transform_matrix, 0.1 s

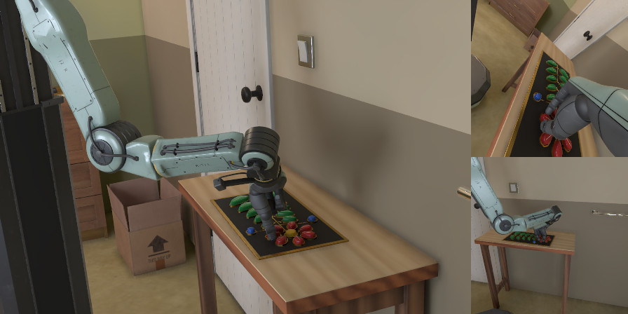R 489 232 24, 13 11 -99, -64 77 0, 6, tips 19 38 149, 21 73 151, 8 54 76, -13 51 67. Base. Camera 1219 -773 575, -60 74 -29, 79 61 -7
matrix: -0.760 -0.638 0.127 0.489 -0.628 0.770 0.111 0.232 -0.169 0.005 -0.986 0.024; gripper: 0.006; thumb: 0.019 0.038 0.149; index: 0.021 0.073 0.151; middle: 0.008 0.054 0.076; ring: -0.013 0.051 0.067
base: 0.000 0.000 0.000

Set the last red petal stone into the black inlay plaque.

matrix: -0.760 -0.637 0.127 0.488 -0.628 0.771 0.110 0.233 -0.168 0.004 -0.986 0.025; gripper: 0.009; thumb: 0.019 0.036 0.149; index: 0.021 0.076 0.150; ring: -0.013 0.050 0.067
